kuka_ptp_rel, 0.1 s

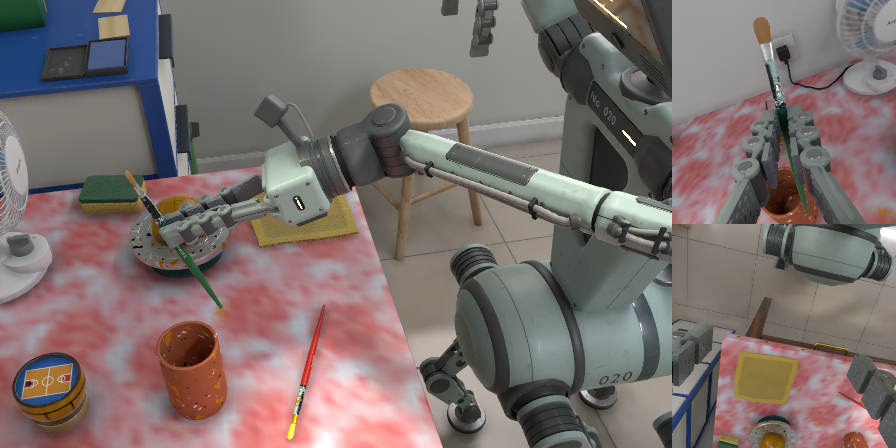R joints 155 44 -102 115 -33 102 -108, 306 -131 286, 0 0 -100, 0 100 0, 116. L joints 133 41 -123 110 -133 52 81, 715 154 246, 93 -4 -35, -9 -99 -10, 9. Torso joints 197. Camera 652 729 751, -14 -73 -67, -98 19 -1

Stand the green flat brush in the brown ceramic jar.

R: PTP_REL {A1 0.02, A2 -0.07, A3 0.02, A4 -0.12, A5 0.04, A6 0.07, A7 -0.01}
L: PTP_REL {A1 -0.79, A2 0.76, A3 0.11, A4 -0.64, A5 -2.38, A6 0.80, A7 2.50}
L: GRIP(5.9)
